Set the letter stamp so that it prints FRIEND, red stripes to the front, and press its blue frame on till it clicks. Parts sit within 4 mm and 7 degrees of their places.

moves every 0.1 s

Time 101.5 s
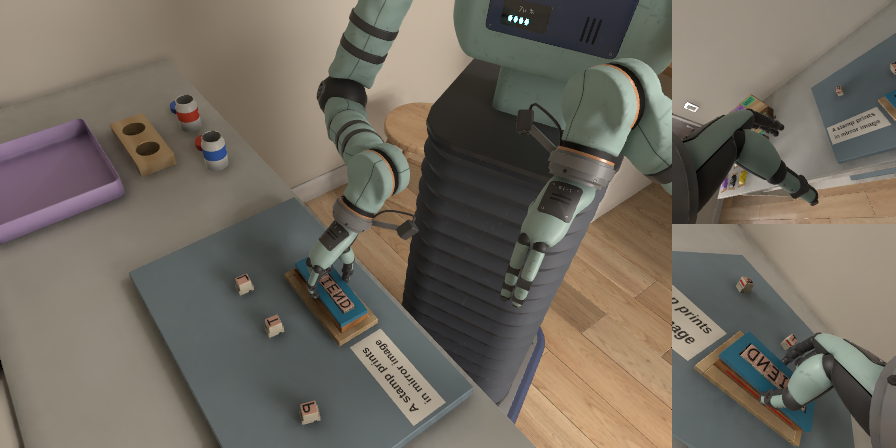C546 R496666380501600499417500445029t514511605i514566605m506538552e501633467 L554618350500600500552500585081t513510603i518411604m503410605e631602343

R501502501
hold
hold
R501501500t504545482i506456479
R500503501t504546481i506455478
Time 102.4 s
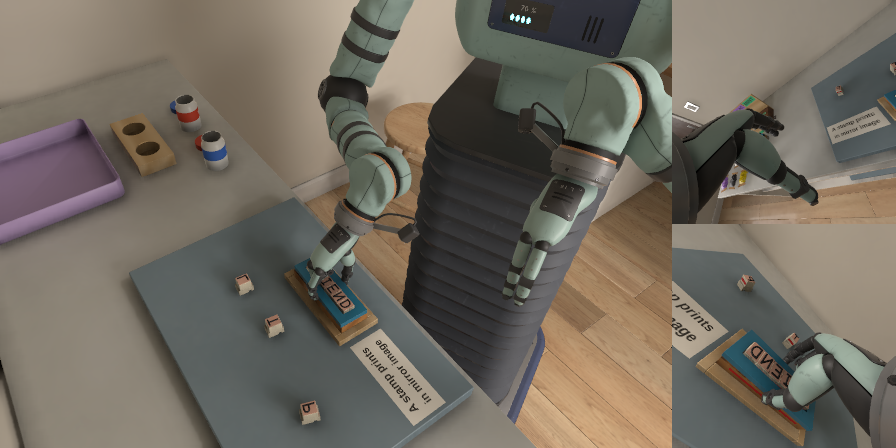C546 R496668380500600498417499445028t512512604i513567605m506538552e501633467 L555618350500600500552500585081t513510603i518411604m503410605e631602343

R499511501
hold
hold
R499504501501500499500t502525494i503474494
R500499501t500499500i500499500e498499499
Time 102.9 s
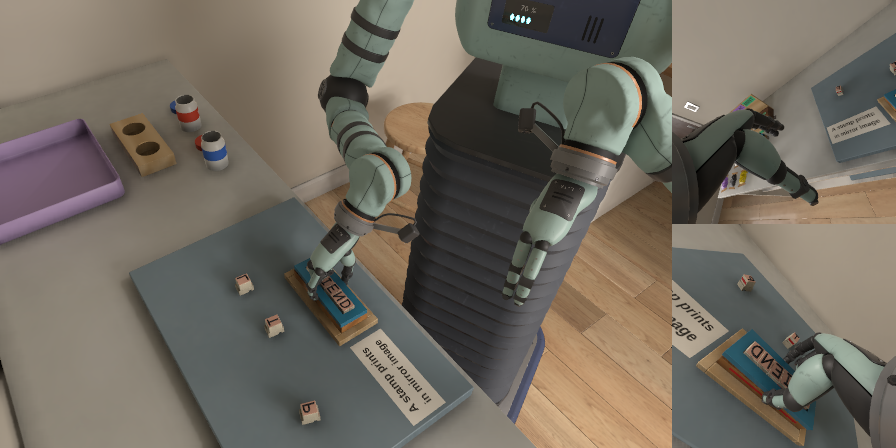C546 R496668380501600498417500445028t512512604i513568605m506538552e501633467 L555618350500600500552500585081t513510603i518411604m503410605e631602343

Ri500501500
R501500501t500499500i500502500
Rt500499500i500502500
Rt500499500i500502500
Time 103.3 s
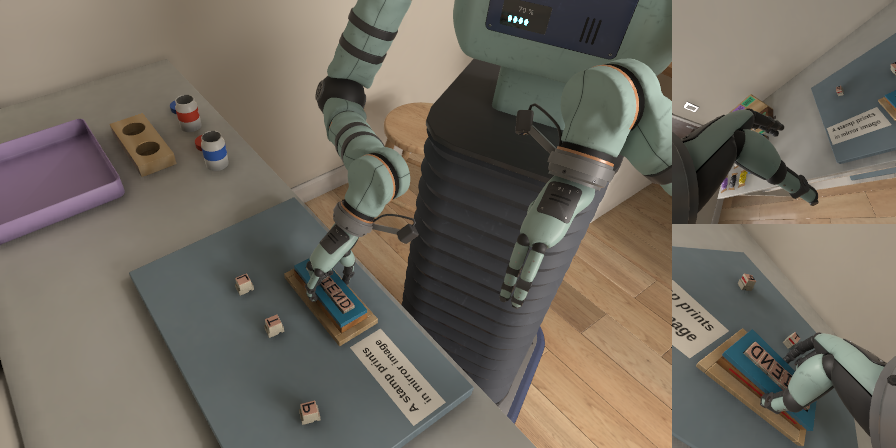C546 R496668380501600499417501445032t512509604i512571605m506538552e500633467 L554618350500600500552500585081t513510603i518411604m503410605e631602343

Rt501493500i500506501m500499504
R500497500t501495500m500499505
R499493501501499500500t501498500i500503500
R499489502501498500500i500498500m500500505
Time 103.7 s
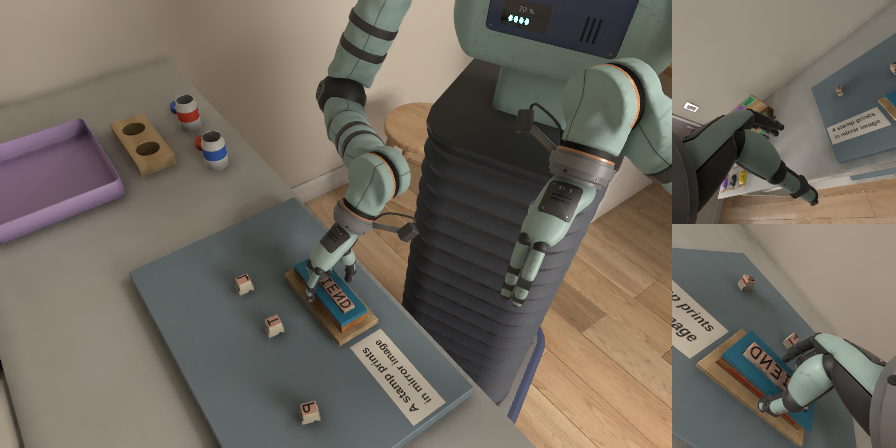C546 R496667380501600499417501445039t512504604i512576605m506537556e500633466 L554618350500600500552500585081t513510603i518411604m503410605e631602343

R500489501501498500500t500502500i500496500m500500505
R500490501
R500493501500499501500m500499503
hold
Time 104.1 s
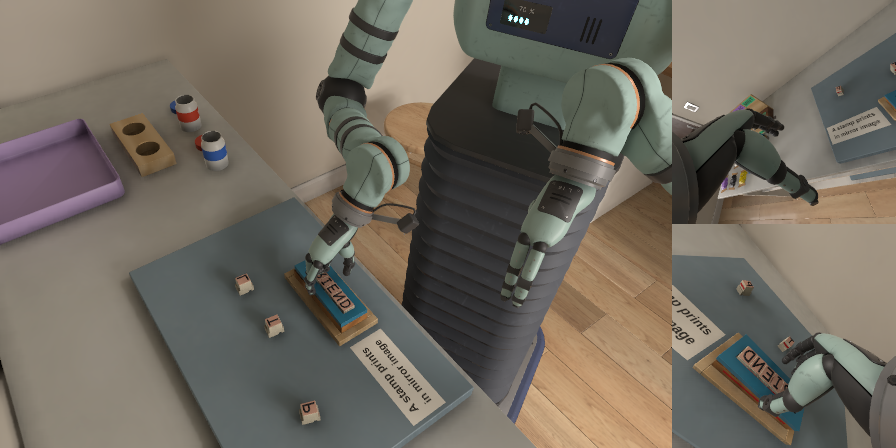C546 R496663380501600501418501442036t513506604i512572605m506537562e500633466 L554618350500600500552500585081t513510603i518411604m503410605e631602343

R500499501
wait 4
R500499501
hold
hold
Rt500503500i500497500
Rt500508500i500492500
R501499500t500504500i500496500
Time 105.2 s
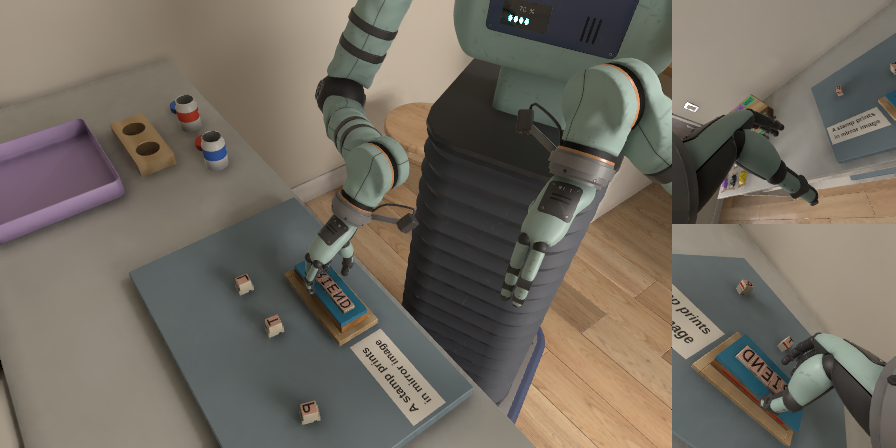C546 R495663380500600501418501442031t512509604i512569605m506536563e500633466 L554618350500600500552500585081t513510603i518411604m503410605e631602343

Rt501519497i502481497m500500498
R501499501t500503500i500497500m499500500
Rt500503500i500497500
Rt501509499i501491498m500501500
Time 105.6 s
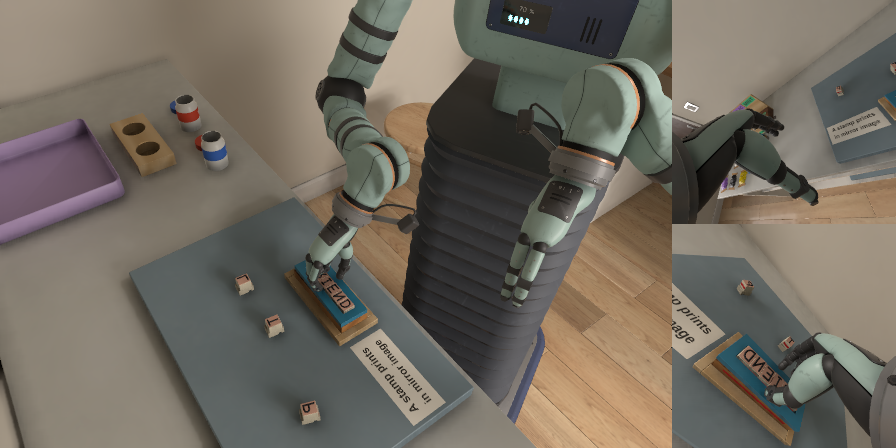C546 R496664380500600501418501442018t513518604i513561605m505536562e500633466 L554618350500600500552500585081t513510603i518411604m503410605e631602343

Rt502525492i503474491m500500498
Rt500502500i500498500m500501500
Rt499491502i499511503m500500501
hold
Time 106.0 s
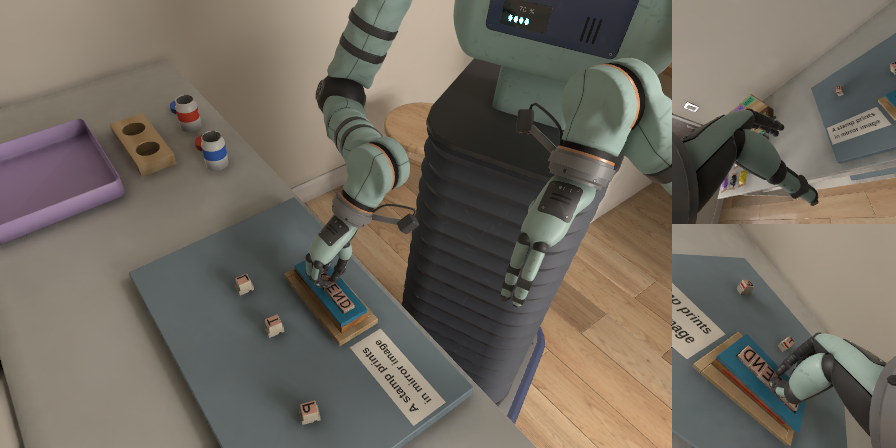C546 R496664380500600501418501442000t513530602i514548602m505537561e500633466 L554618350500600500552500585081t513510603i518411604m503410605e631602343

R500501501
R500503501
R500504501
R501503500t500499500i500501500
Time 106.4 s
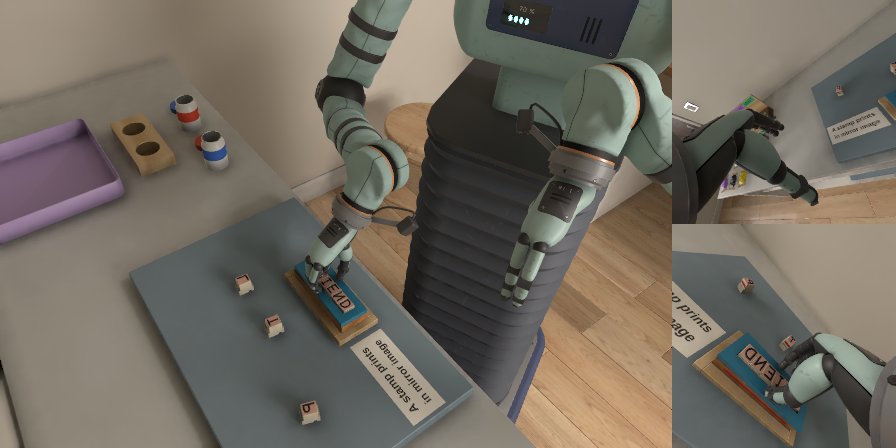C546 R495665380500600500418500442017t512518604i513560605m505537562e500633466 L554618350500600500552500585081t513510603i518411604m503410605e631602343

R501505501
R501507501
R500509501
R500511501i500501500
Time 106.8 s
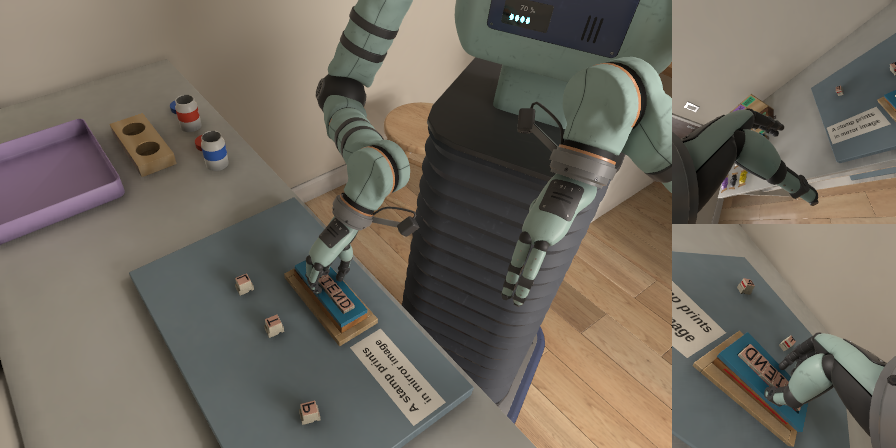C546 R496665380500600500418500442017t512518604i513560605m505537562e500633466 L555618350500600500552500585081t513510603i518411604m503410605e631602343

R500513501t501499501
R500514501i500502501
R500514501t501498501
R499500499500500500500t502498501
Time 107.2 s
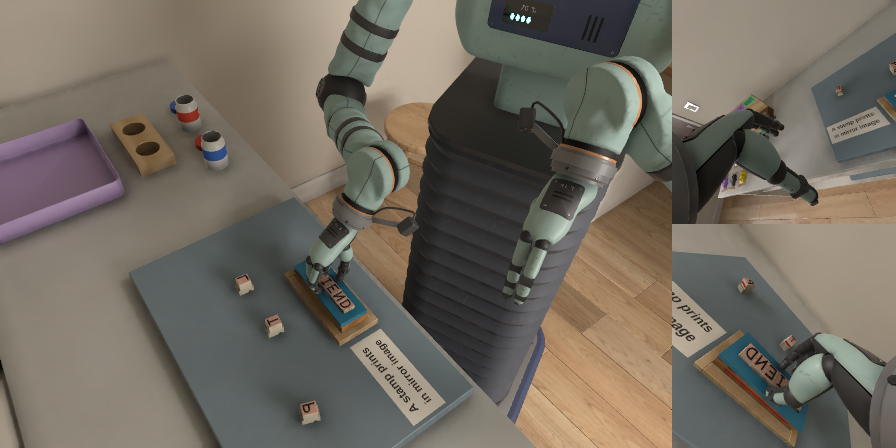C546 R496665380500600499418500442017t512519604i512561605m505537562e500633466 L555618350500600500552500585081t513510603i518411604m503410605e631602344

R499500500t502497501
hold
Rt500501500i500499500
hold
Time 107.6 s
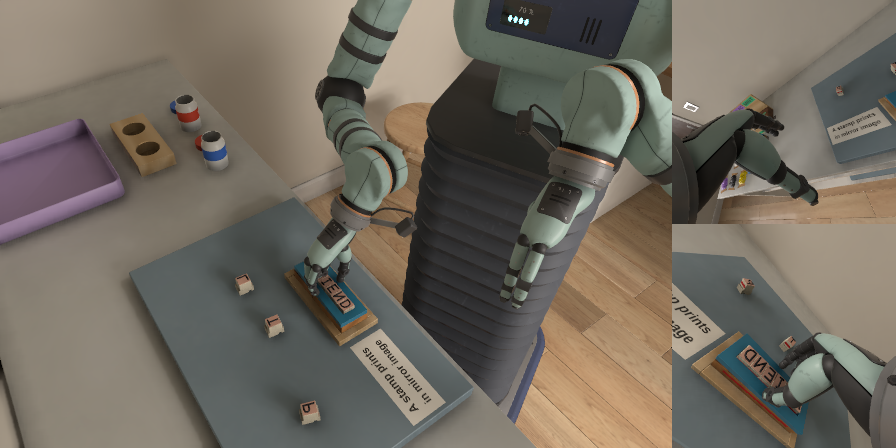C546 R495665380501600500418500442021t513516605i513563606m505537562e500633467 L554618350500600500552500585081t513510603i518411604m503410605e631602343

hold
R502496501t499500500i500500499
R501490501t499493500i500506500
R501477501t499487500i500512500
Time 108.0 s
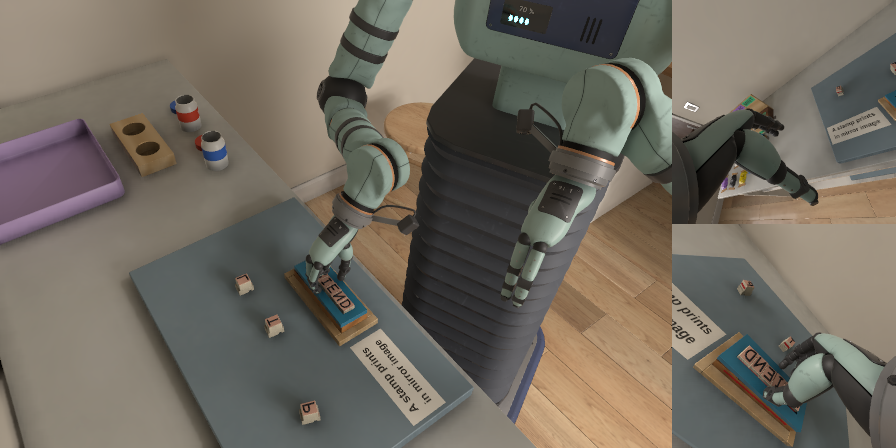C546 R496663380500600500418500442021t513516605i513563605m505537562e501633466 L554618350500600500552500585081t513510603i518411604m503410605e631602343

R503464503t500484500i500516500e508502492
R509457507e516504490
R515456511e526507488
R522462515e533508490
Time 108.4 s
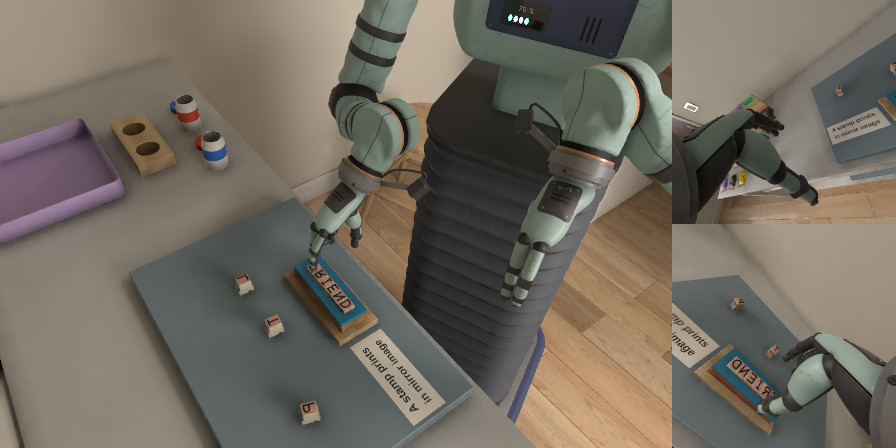C546 R499647383500600499418500442043t513501605i513578605m505537562e508636463 L554618350500600500552500585081t513510603i518411604m503410605e631602343

R525470517501500501500e534507493
R518483513
R510493507
R504498504
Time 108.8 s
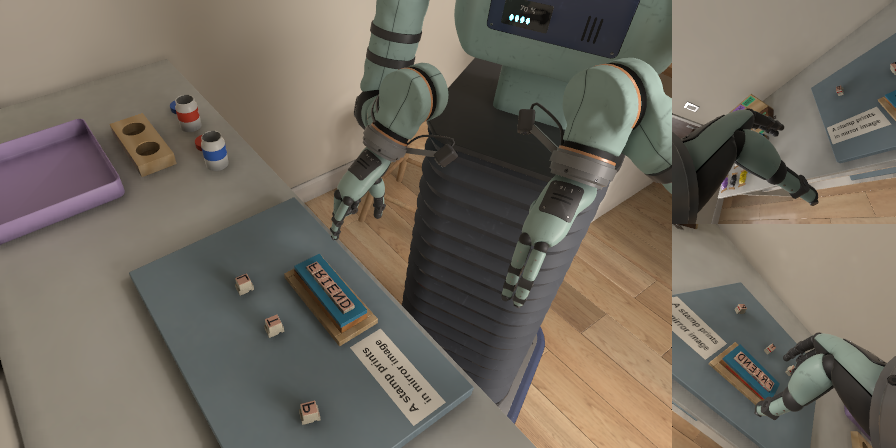C546 R506639388499600500419499442045t513500605i513579605m505537562e518638462 L555618350500600500552500585081t513510603i518411604m503410605e631602343

R501499502
hold
hold
R501499501
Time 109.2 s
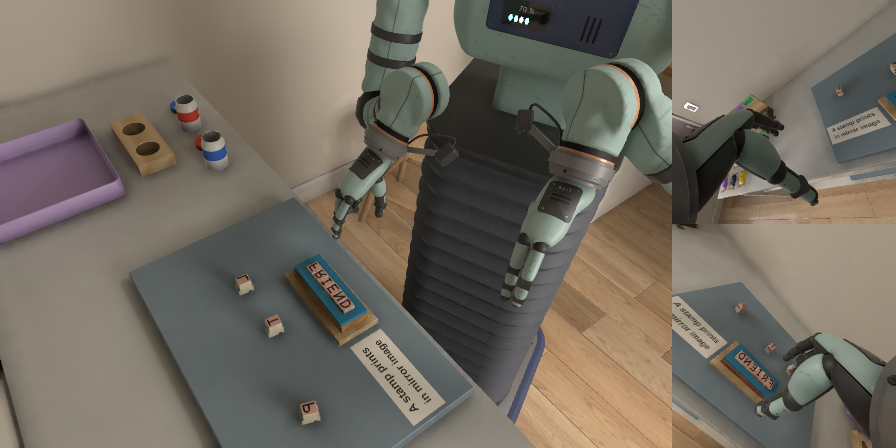C546 R507638388500600500418500442045t513500605i513579605m505537562e519638462 L554618350500600500552500585081t513510603i518411604m503410605e631602343

hold
hold
hold
hold
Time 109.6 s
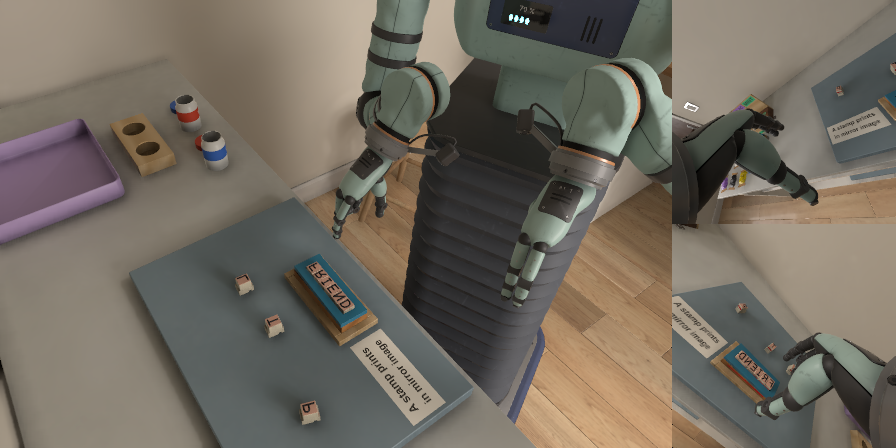C546 R507639388500600500418500442045t513500605i513579605m505537562e519638462 L554618350500600500552500585081t513510603i518411604m503410605e631602343

hold
hold
hold
hold
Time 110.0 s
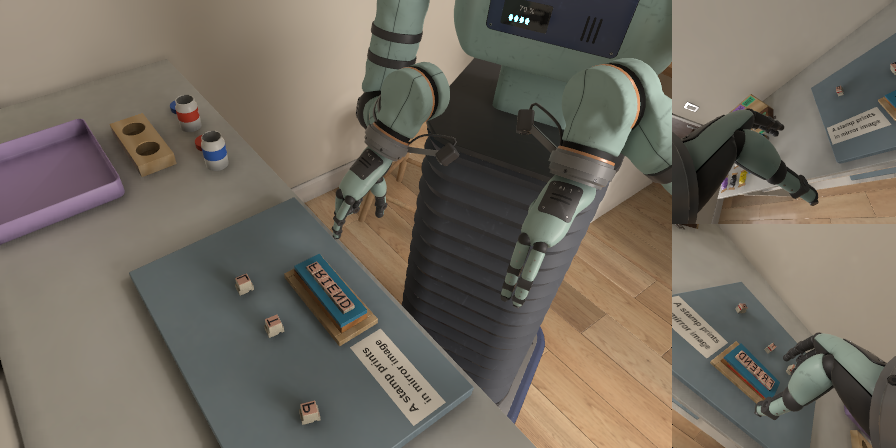C546 R507639388500600500418500442045t513500605i513579605m505537562e519638462 L554618350500600500552500585081t513510603i518411604m503410605e631602343

done
